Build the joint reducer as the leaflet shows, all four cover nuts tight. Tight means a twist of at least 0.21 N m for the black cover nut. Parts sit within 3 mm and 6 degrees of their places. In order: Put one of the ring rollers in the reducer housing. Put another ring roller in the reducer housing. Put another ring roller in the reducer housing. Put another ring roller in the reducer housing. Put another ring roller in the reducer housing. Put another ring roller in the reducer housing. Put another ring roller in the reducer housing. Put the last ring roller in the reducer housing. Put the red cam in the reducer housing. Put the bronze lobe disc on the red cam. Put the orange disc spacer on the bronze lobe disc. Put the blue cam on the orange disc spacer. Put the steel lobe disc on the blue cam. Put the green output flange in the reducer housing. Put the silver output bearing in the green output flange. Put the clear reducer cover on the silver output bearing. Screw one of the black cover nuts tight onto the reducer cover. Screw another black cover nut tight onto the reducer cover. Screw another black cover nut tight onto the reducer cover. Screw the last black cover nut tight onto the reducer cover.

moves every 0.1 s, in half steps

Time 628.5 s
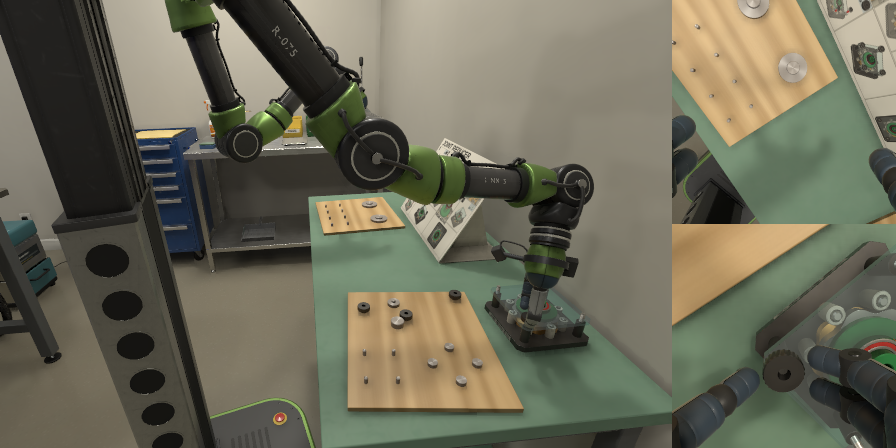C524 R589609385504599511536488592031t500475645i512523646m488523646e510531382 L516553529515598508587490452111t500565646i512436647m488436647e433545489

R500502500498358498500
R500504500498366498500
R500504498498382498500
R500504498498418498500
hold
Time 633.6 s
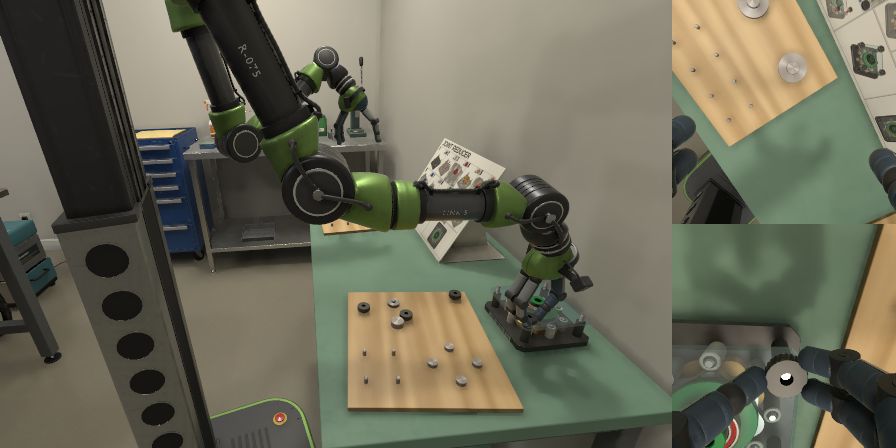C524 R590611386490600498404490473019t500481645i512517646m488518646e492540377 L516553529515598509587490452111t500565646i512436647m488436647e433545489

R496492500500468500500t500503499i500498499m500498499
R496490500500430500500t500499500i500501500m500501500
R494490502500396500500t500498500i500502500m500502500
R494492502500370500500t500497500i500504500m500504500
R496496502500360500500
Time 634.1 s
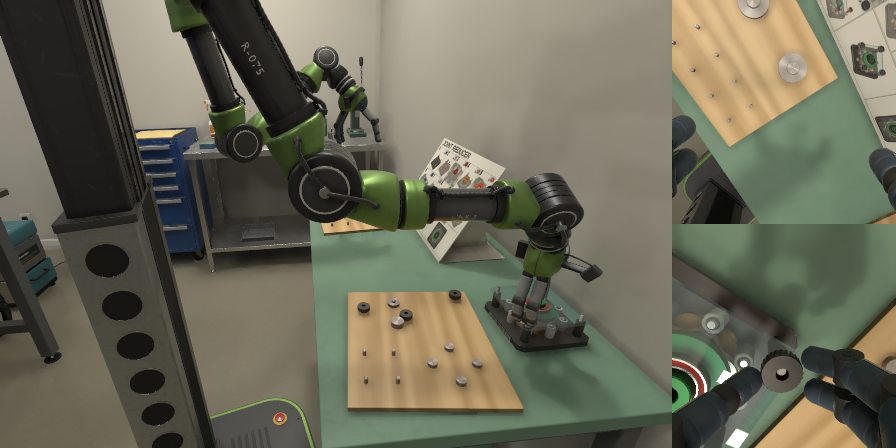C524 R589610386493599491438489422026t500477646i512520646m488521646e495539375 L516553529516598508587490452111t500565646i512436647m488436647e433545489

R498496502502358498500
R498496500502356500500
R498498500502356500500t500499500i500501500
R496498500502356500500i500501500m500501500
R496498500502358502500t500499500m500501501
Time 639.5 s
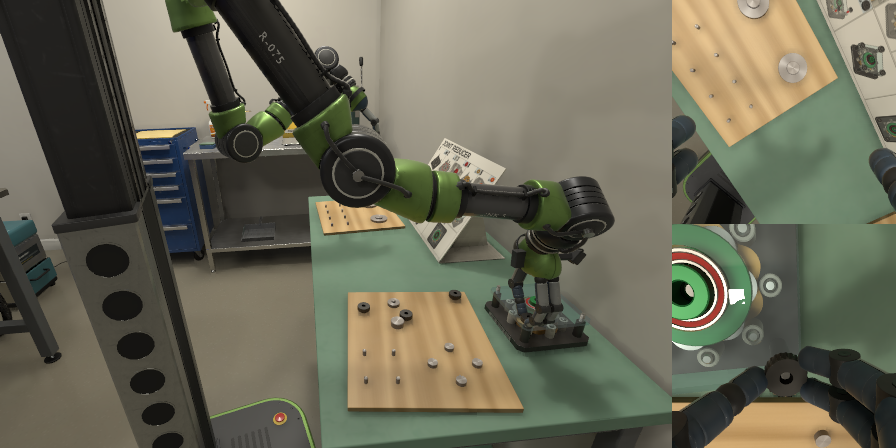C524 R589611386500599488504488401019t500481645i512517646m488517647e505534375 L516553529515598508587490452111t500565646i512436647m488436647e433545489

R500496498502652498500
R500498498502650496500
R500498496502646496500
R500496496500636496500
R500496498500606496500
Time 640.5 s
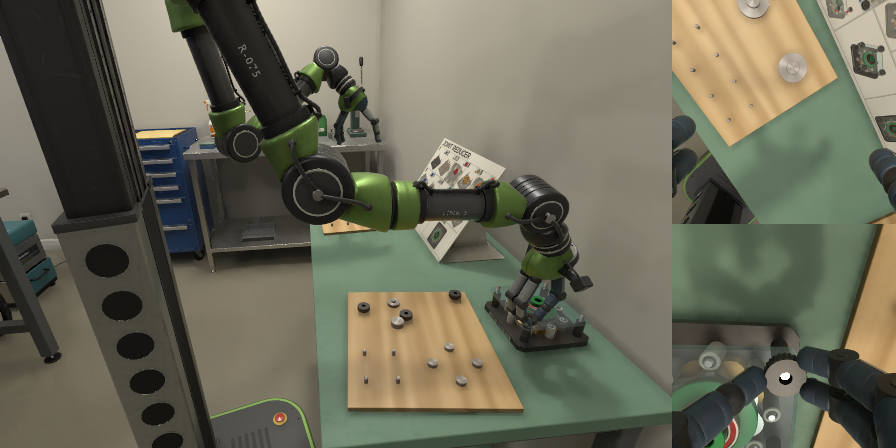C524 R589611386490600498404490474019t500481645i512517646m488517647e492540376 L516553529515598508587490452111t500565646i512436647m488436647e433545489

hold
hold
R498496500500486500500t500509497i500495498m500494498
R496494500500468500500t500503499i500499499m500498499
R496492500500432502500t500499500i500501500m500501500
R494490500500398500500t500498500i500502500m500502500
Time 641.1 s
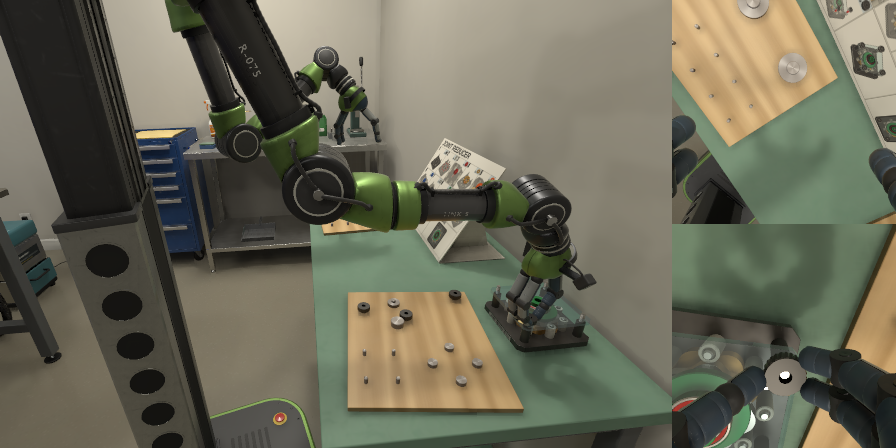C524 R589610386491599496410490458021t500479646i512518646m488517647e493540376 L516553529515598508587490452111t500565646i512436647m488436647e433545489

R496492502500372500500t500497500i500503500m500504500
R496496502500358500500t500497500i500504500m500505500
R498498502502354500500t500498500
R498498502504352500500i500502500
R498498500514352501500i500502500m500502500
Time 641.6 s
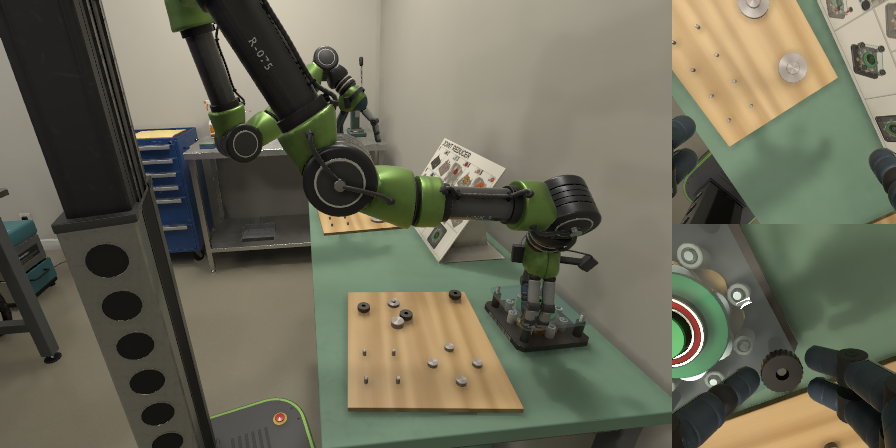C524 R589610386499599489486489402030t500475646i512522646m488523647e502536374 L516553529515598508587490452111t500565646i512436647m488436647e433545489

R498500498522354504500
R496502496521362509500
R496502498513376507500
R494500500506412504500
hold
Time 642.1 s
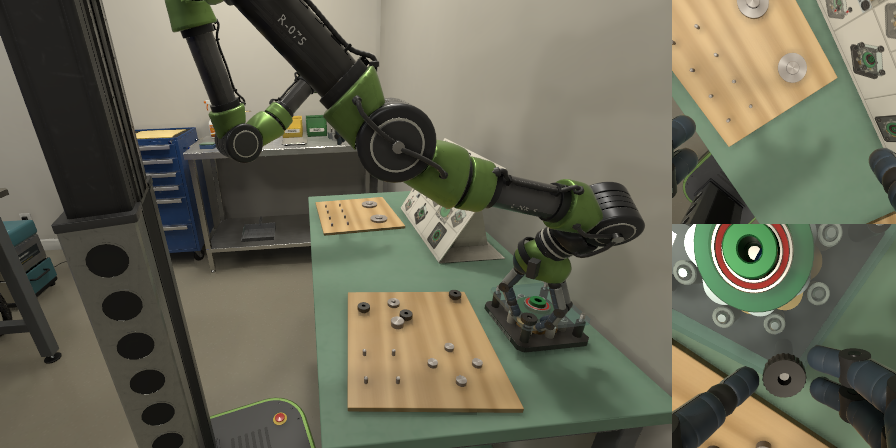C524 R589611386501600500572499430031t500475646i512523646m488524647e520523374 L516553529515598509587490452111t500565646i512436647m488436647e433545489

R494496500500482502500
hold
hold
hold
R498500500
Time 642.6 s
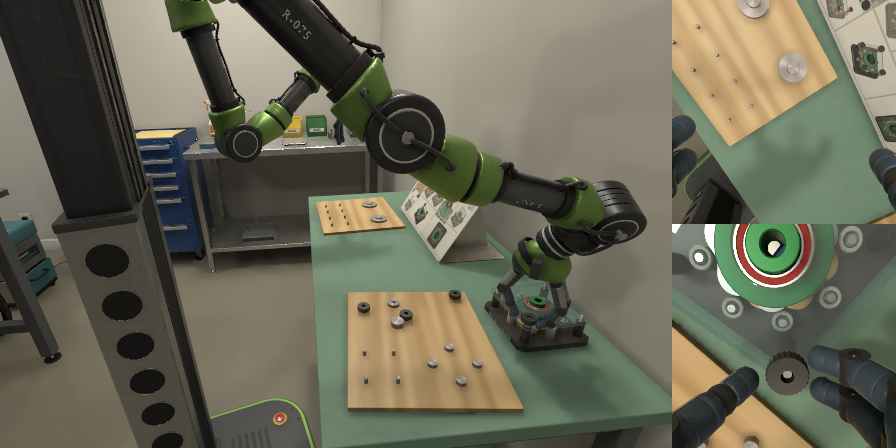C524 R588611386500600500577500436031t500475646i512523646m488524647e522522374 L516553529515598508587490452111t500565646i512436647m488436647e433545489

R498502500
R498502500
hold
R496502498
hold
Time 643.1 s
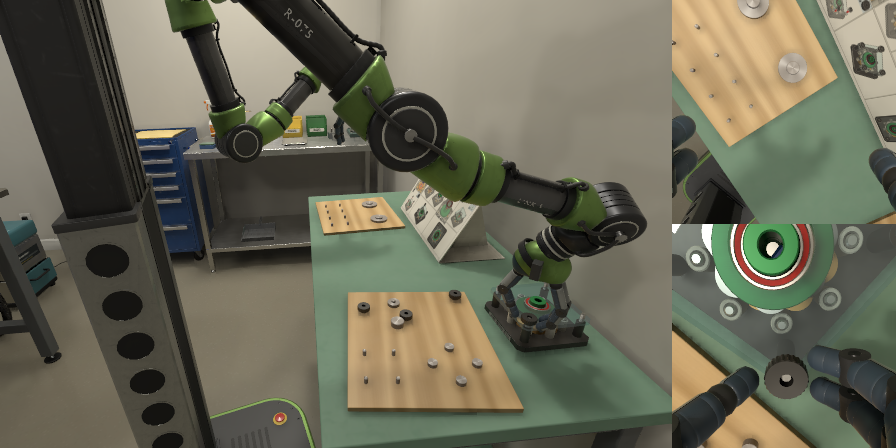C524 R589611386500600500577500436031t500475646i512523646m488524647e522521374 L516553529515598509587490452111t500565646i512436647m488436647e433545489

R496502500
R498502500
hold
R496498500i500501501
hold
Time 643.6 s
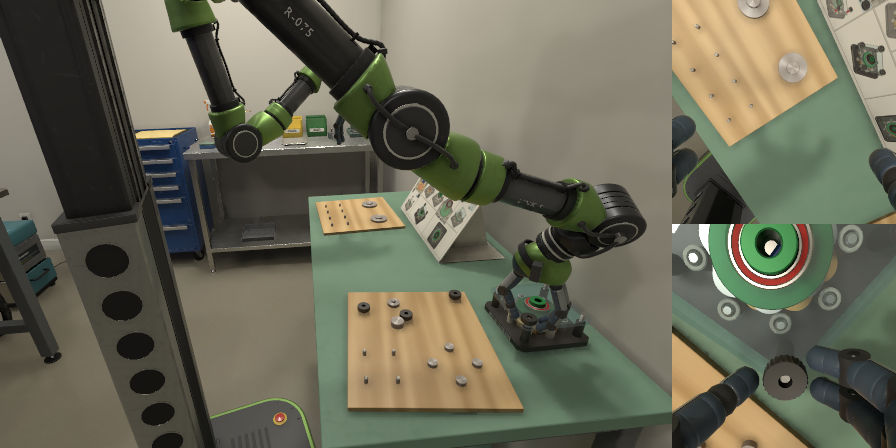C524 R589612386500600500577500436031t500475646i512523646m488524647e523521374 L516553529515598508587490452111t500565646i512436647m488436647e433545489

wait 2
Ri500502501
hold
Rt500503500i500499501m500497500
R498498500t500506500i500495501m500494500
R500498500i500495500
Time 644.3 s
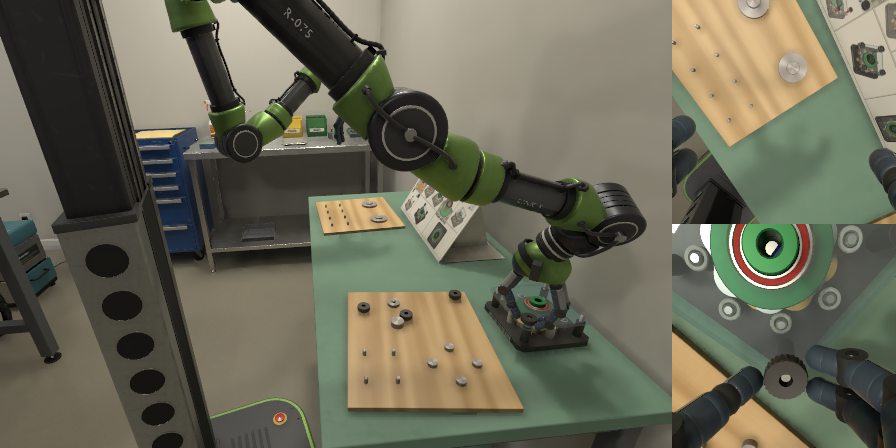C524 R589611386500600500577500436025t500479646i512522647m488520647e522521374 L516553529515598509587490452111t500565646i512436647m488436647e433545489

Rt500506500i500494500m500494500
Rt500501500i500493500m500494500
Ri500497499m500499499
Rt500511496i500493497m500492497
Rt500522491i500486494m500485494
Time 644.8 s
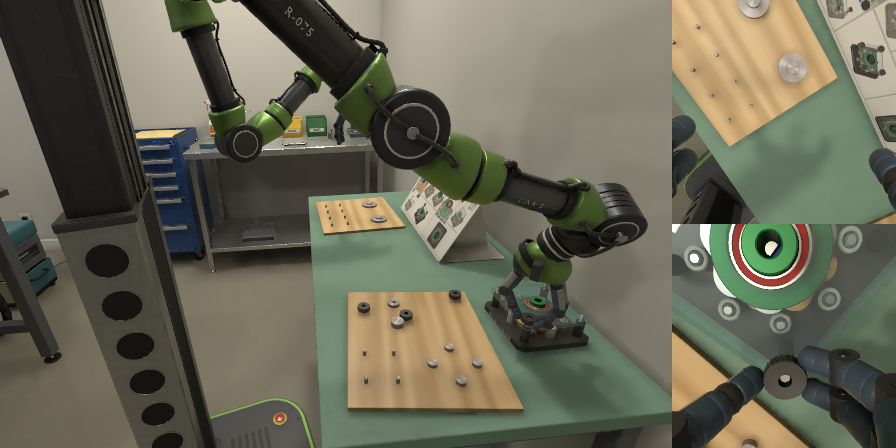C524 R589612386500600500577500436020t500480646i512518647m488517647e523520374 L516553529515598509587490452111t500565646i512436647m488436647e433545489

Rt500531484i500479490m500478490
Rt500527486i500480491m500479491
Rt500526487
R500496500500514500500t500527486i500479491m500478490
R500496500500532500500
R500496500500546498500
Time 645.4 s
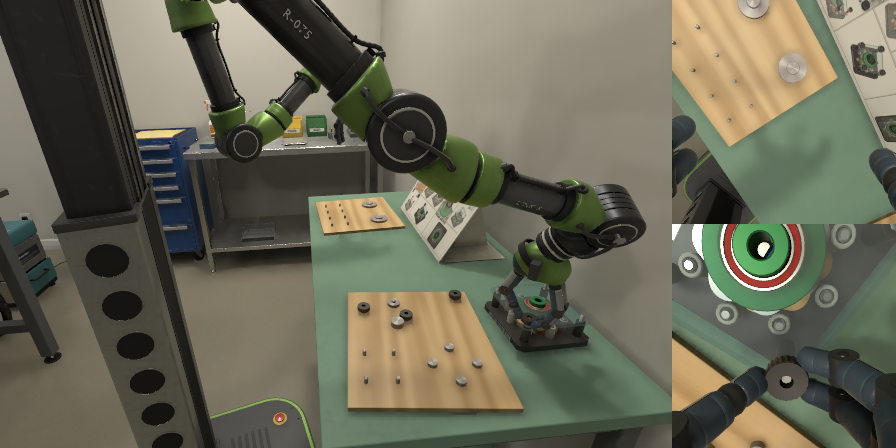C524 R589612386500600500570500429017t500482645i512517646m488517646e522521374 L516553529515598508587490452111t500565646i512436647m488436647e433545489

R500496500500552498500
R500496500502544498500
R498498500500494500500
hold
hold
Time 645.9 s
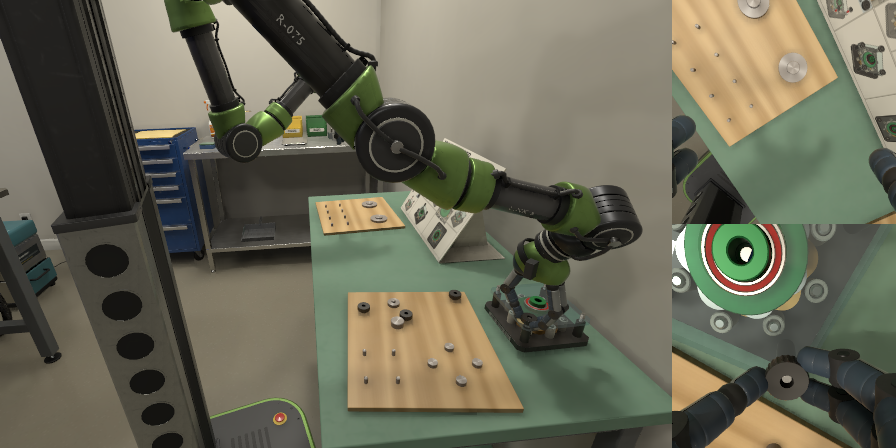C524 R589612386500600500563500422017t500483645i512517646m488516646e519524373 L516553529515598509587490452111t500565646i512436647m488436647e433545489

hold
hold
R498496498500508500500
R498496498500518500500
R498496498500524500500t500524489i500481492m500480492
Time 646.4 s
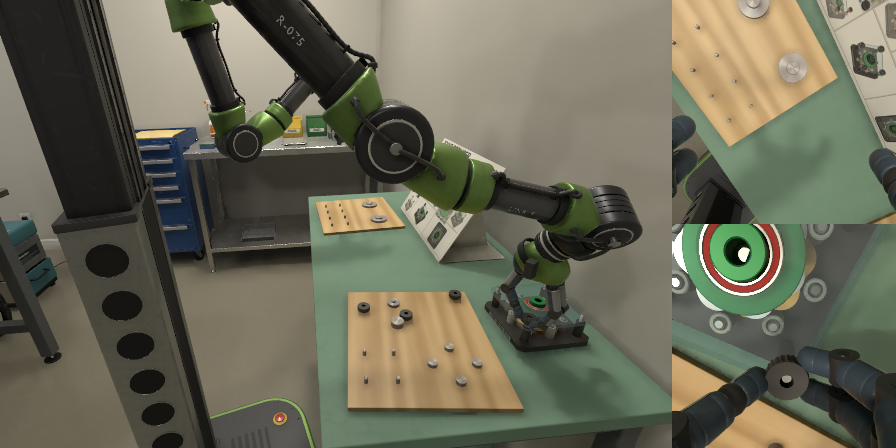C524 R589612386500600499559500419017t500482645i512517646m488516646e518525373 L516553529515598508587490452111t500565646i512436647m488436647e433545489

R498496498500526500500t500520492i500484494m500484494
R496496498500526500500t500523490i500482493m500482493
R496496498500528500500t500525488i500480492m500479491
R494496496500528498500t500527487i500479491
R494496496500528498500
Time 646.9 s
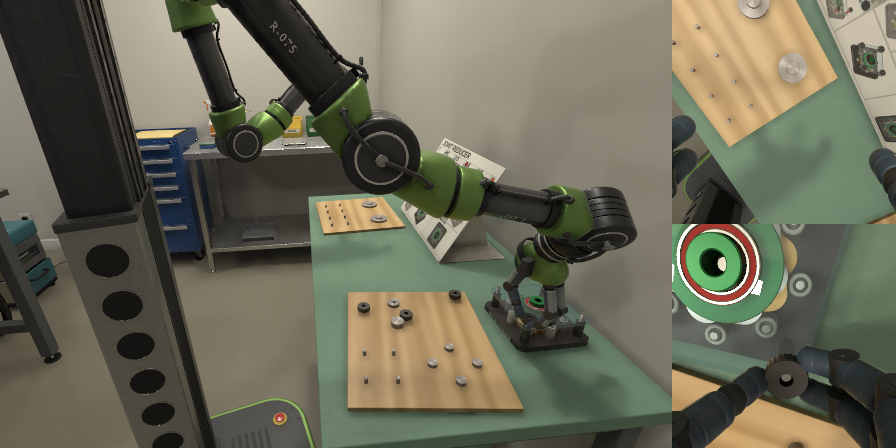C524 R589612386500600499543499410017t500482645i512517646m488516646e514528373 L516553529515598508587490452111t500565646i512436647m488436647e433545489

R494496498500522500500
R494496498500516500500
R494496498500512500500
R494496498502512500500
R494496498500512500500
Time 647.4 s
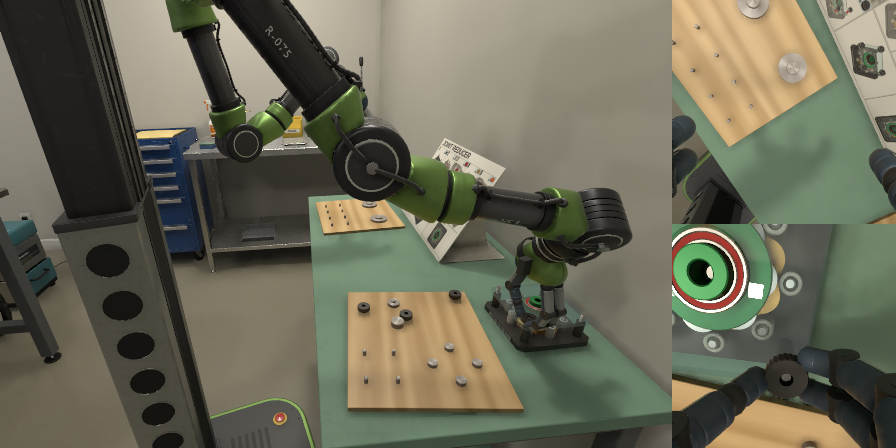C524 R589612386500600500533500405017t500482645i512517646m488516646e511530372 L516553529515598508587490452111t500565646i512436647m488436647e433545489

R494496498500512500500
R494496498500516500500
R494496498500520500500
R494496498500524500500
R494496498500526500500
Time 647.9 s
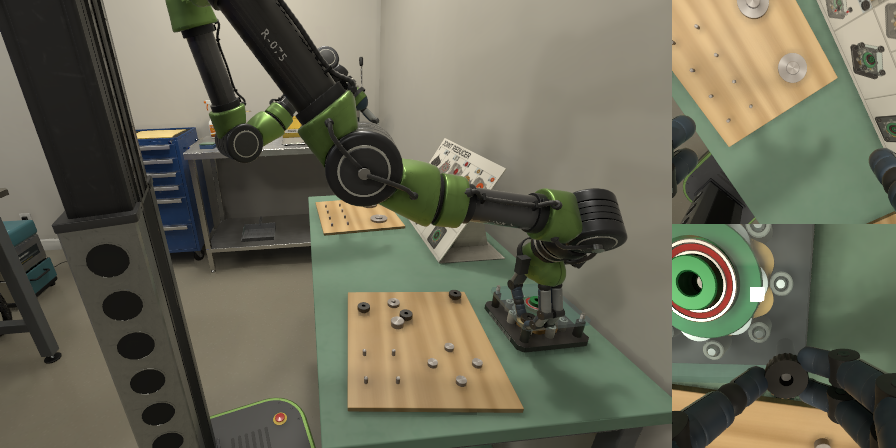C524 R589612386501600499521499402017t500482645i512517646m488516646e508532372 L516553529515598508587490452111t500565646i512436647m488436647e433545488

R494496498500524500500
R494496498500518500500
R494496498500514500500
R494496498500512500500
R494496498500510500500
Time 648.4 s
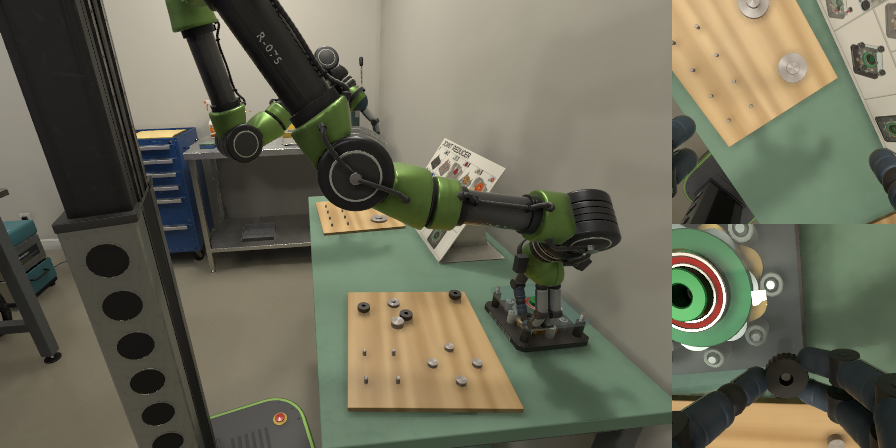C524 R589612386501600499510499400017t500482645i512517646m488516646e506534372 L516553529515598508587490452111t500565646i512436647m488436647e433545488

R494496498500510500500
hold
hold
hold
R496498500500500500500
hold
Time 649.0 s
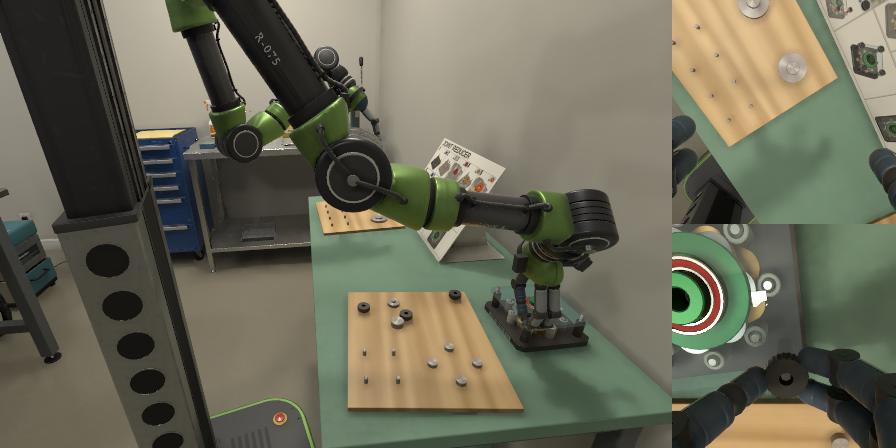C524 R589612386501600499507499400017t500482645i512517646m488515646e505534372 L516553529515598509587490452111t500565646i512436647m488436647e433545489

hold
hold
R498498500500500500500
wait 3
Rt500525488m500481492
Rt500513495i500490496m500490496
Rt500499500i500500501m500500501
Rt500498500i500501500m500502500
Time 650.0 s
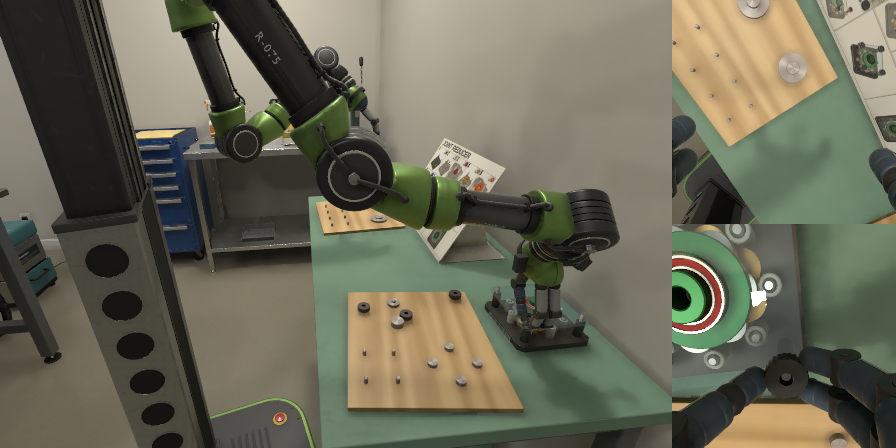C524 R589612386501600499508499400020t500481645i512519647m488517647e506534372 L516553529515598509587490452111t500565646i512436647m488436647e433545489

Rt500497500i500502500m500502500
Rt500497499i500503499m500503499
Rt500496500i500504500m500506500
Ri500505500m500506500
Ri500503500m500504500
Ri500501500
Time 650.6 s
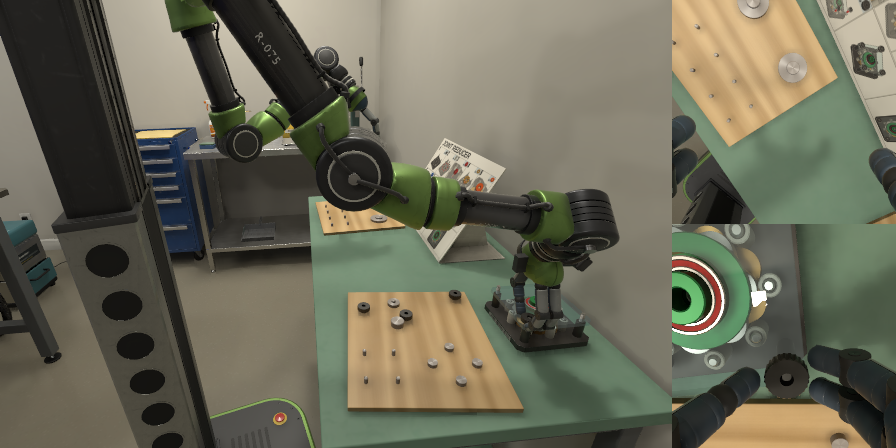C524 R589612386501600499508499400031t500476645i512524646m488524646e506534372 L516553529515598509587490452111t500565646i512436647m488436647e433545489

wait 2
Rt500498500i500501500m500501500
R496496498500502500500
R494496498500504502500
R494494498
R496490500
R498478500500498500500
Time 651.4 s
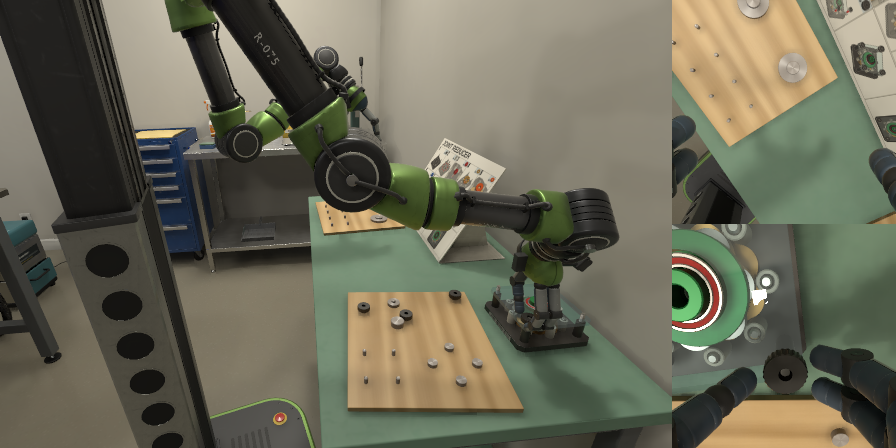C524 R588611386500600499506499400034t500474645i512525647m488525646e505534372 L516553529515598508587490452111t500565646i512436647m488436647e433545489

R496468504500486500500
R489464517500456500500
R482466529500424498500
R477476538499402492500
R471484540499396484500
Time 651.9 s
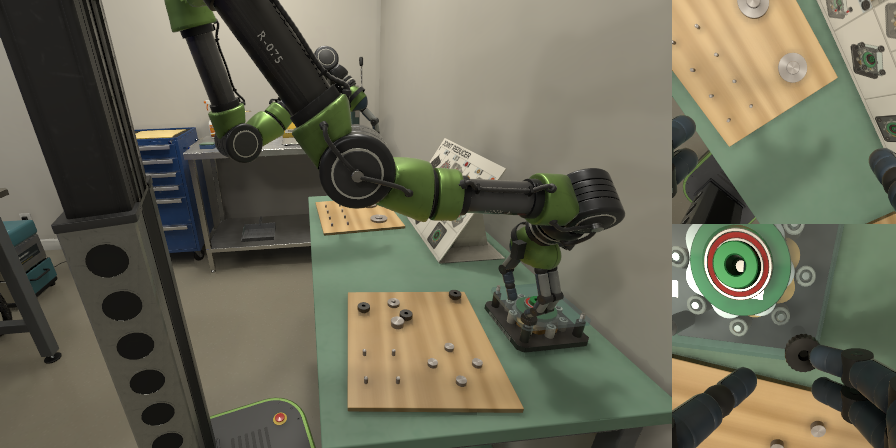C524 R586605390502600499541498409034t500474645i512525647m488525646e507533374 L516553529515598509587490452111t500565646i512436647m488436647e433545489

R471486538496400466500
R469486538495404452500
R467486538490404449500
R469486538485402453500
R469490540477400463500
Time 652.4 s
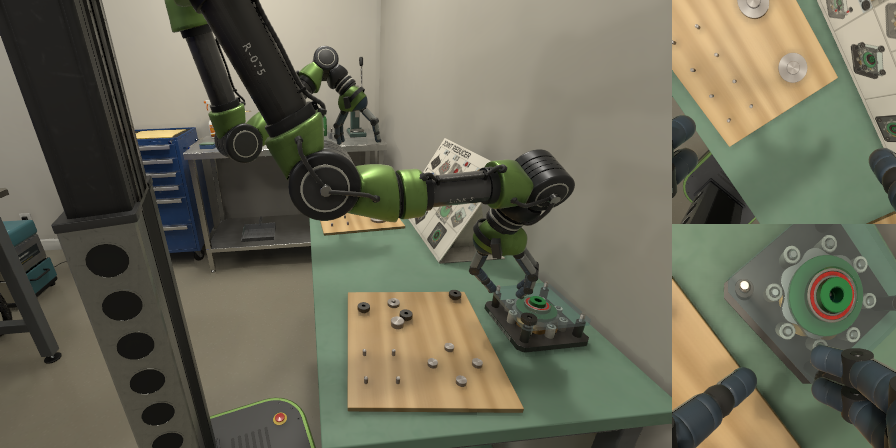C524 R581602398531595505587473458034t500474645i512525647m488525646e493540378 L516553529515598509587490452111t500565646i512436647m488436647e433545489

R473496542472398474500
R473498542467396482500
R473500542463396487500
R473500542461396491500
R471504542462396495500
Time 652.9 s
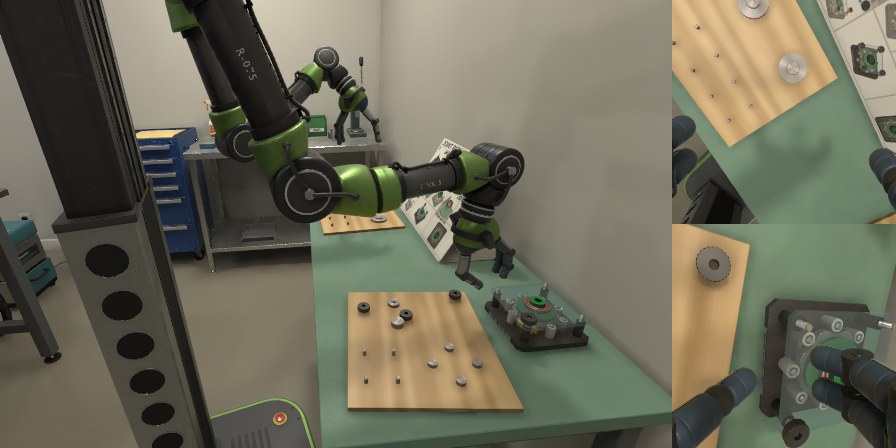C524 R576602407539591511584460535034t500474645i512525647m488525646e486542383 L516553529515598508587490452111t500565646i512436647m488436647e433545489

R473510542460398505500
R475516542461400517500
R479526542462402531500
R481534539465406543500
R483538537469406542500
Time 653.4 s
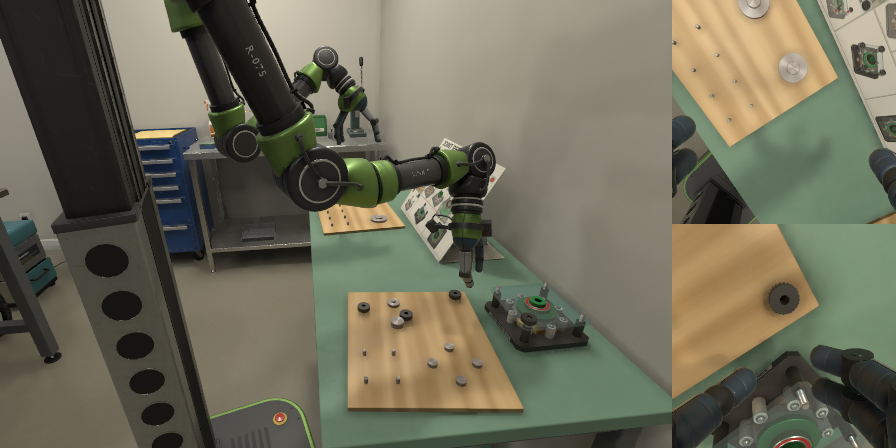C524 R571607416518598508539486591034t500474645i512525647m488525646e490540390 L516553529515598509587490452111t500565646i512436647m488436647e433545489

R480536535477408538500
R480530531486418523500
R482520523493436511500
R487510513498462502500
R492504505500482500500
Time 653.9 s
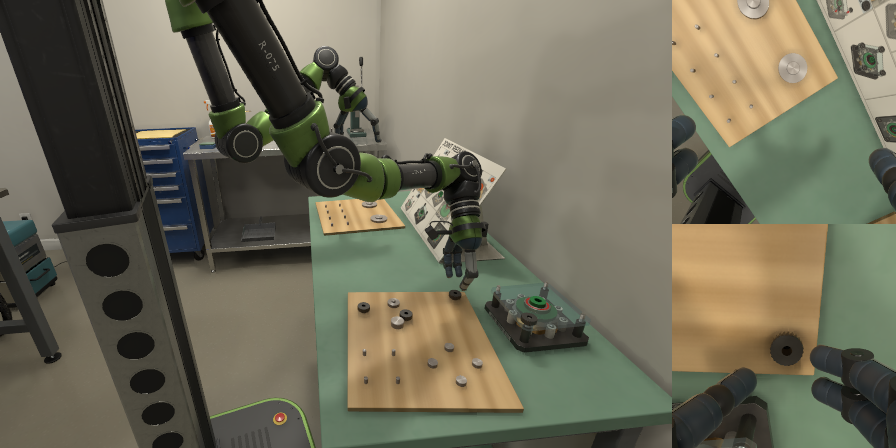C524 R567613422499600500488500599034t500474645i512525647m488525646e493538396 L516553529516598508587490452111t500565646i512436647m488436647e433545489

hold
hold
hold
hold
hold
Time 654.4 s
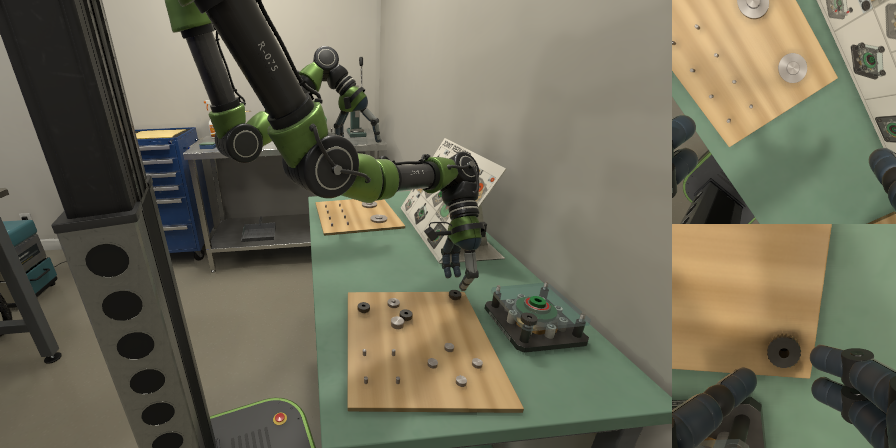C524 R567613422499600500485500599034t500474645i512525647m488525646e492538396 L516553529515598508587490452111t500565646i512436647m488436647e433545489

hold
R498498496
hold
hold
hold
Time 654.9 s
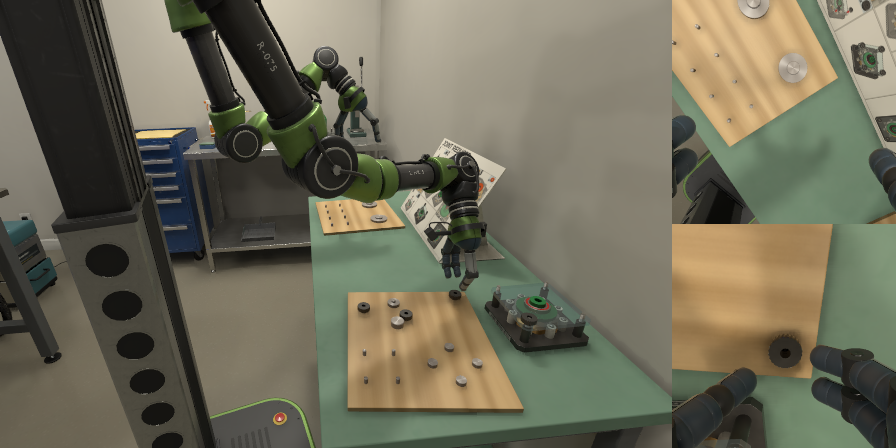C524 R567613422499600500485500599034t500474645i512525647m488525646e492538395 L516553529515598508587490452111t500565646i512436647m488436647e433545489

R498516498500498500500
R496534498500496498500
R496544498
R496544498
R498532498500498500500
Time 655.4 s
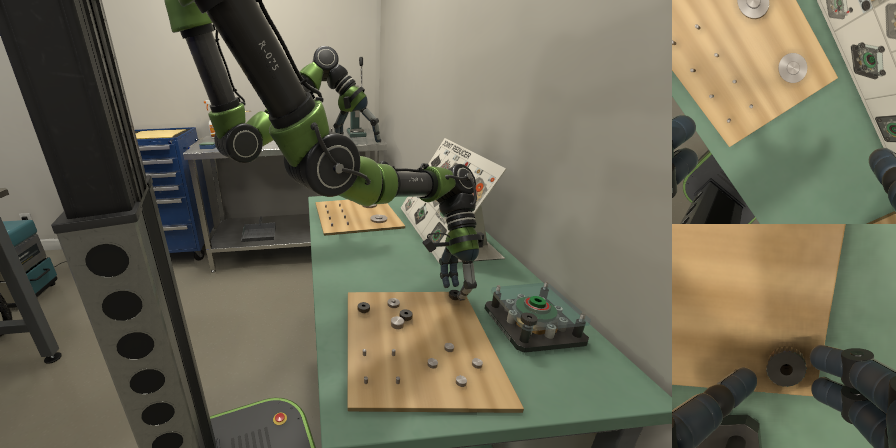C524 R566620422500600500484500599034t500474645i512525647m488525646e493537396 L516553529516598508587490452111t500565646i512436647m488436647e433545489

R500522498
hold
hold
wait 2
Rt500504500i500495500m500495500
hold
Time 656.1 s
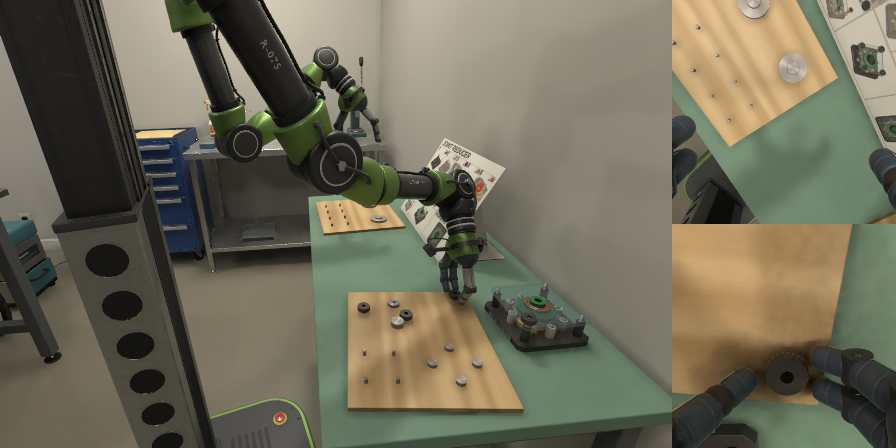C524 R567622422500600500483500599032t500474645i512524647m488524646e494537397 L516553529515598508587490452111t500565646i512436647m488436647e433545489

Rt500504500i500495500
Rt500504500i500495500m500495500
Rt500504500i500495500m500495500
Rt500504500i500495500
Rt500500501i500499500m500499500
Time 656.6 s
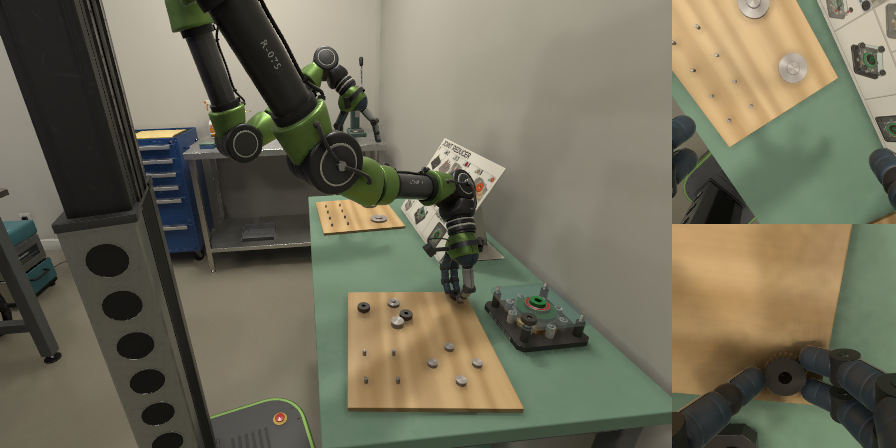C524 R567622422500600500483500599021t500479646i512518647m488518647e494537397 L516553529515598508587490452111t500565646i512436647m488436647e433545489

Rt500503499i500497499m500498499
Rt500507497i500495498m500495498
Rt500508497i500494498
R498496498i500493498m500494499
R498492498t500507498m500494498
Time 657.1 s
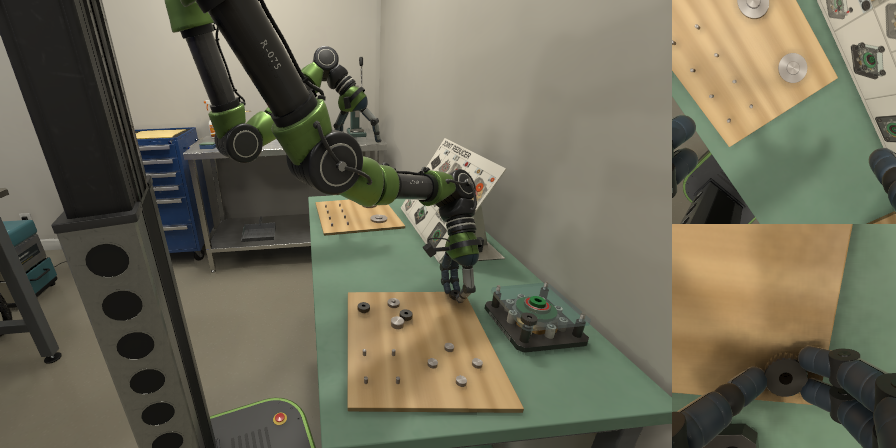C524 R567622422500600500483500599020t500480645i512518647m488517647e494537397 L516553529515598508587490452111t500565646i512436647m488436647e433545489

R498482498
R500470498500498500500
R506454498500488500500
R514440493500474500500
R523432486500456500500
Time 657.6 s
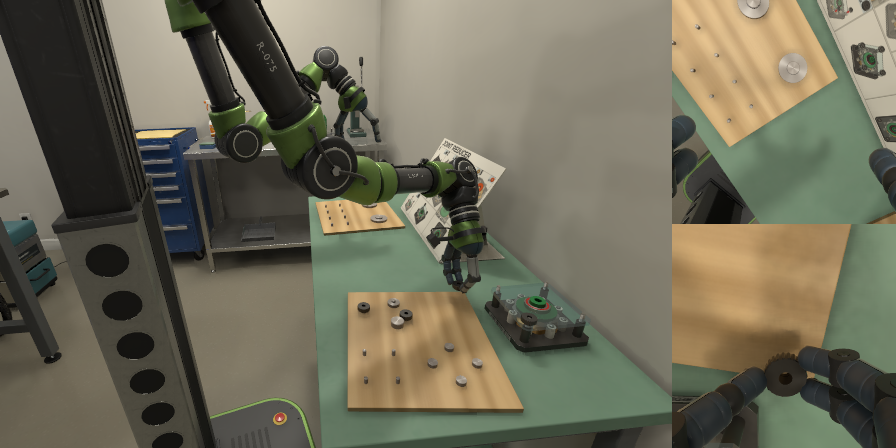C524 R568614421500600500474500597020t500480645i512517647m488517646e492538395 L516553529515598508587490452111t500565646i512436647m488436647e433545489

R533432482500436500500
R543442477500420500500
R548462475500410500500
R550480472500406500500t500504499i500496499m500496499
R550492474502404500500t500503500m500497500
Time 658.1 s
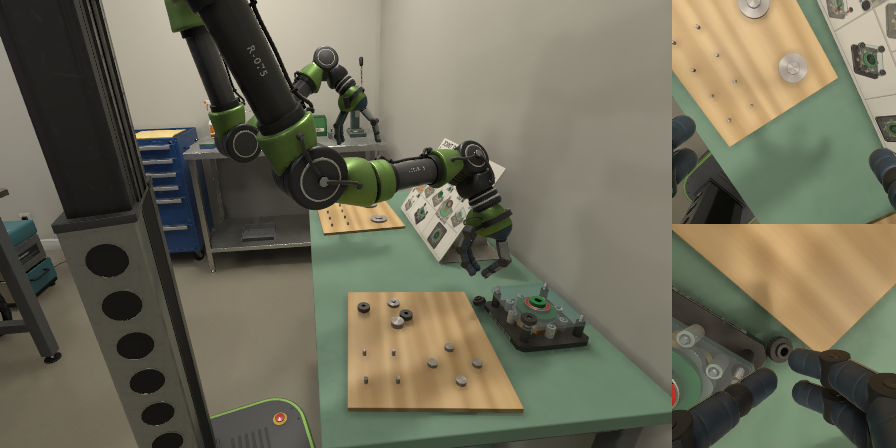C524 R577605417498600500424499565007t500487643i512511645m488511645e488540390 L516553529515598508587490452111t500565646i512436647m488436647e433545489

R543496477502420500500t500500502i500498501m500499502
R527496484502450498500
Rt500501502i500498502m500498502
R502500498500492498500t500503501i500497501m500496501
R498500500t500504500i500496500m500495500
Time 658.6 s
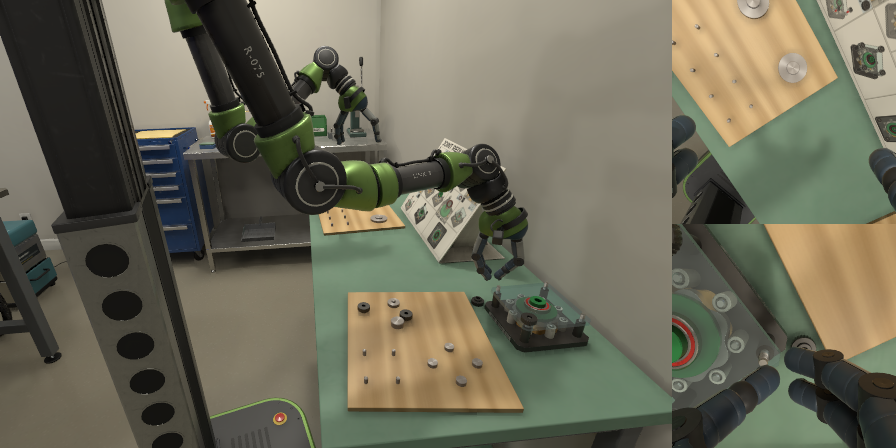C524 R582605415499600500409499540002t500489646i512508647m488509647e488541387 L516553529515598508587490452111t500565646i512436647m488436647e433545489

Rt500505500i500495500m500494500
Rt500505500m500496499
Rt500499500i500501500m500501500
Rt500485504i500514504m500514504
Rt500468506i500534506m500529506
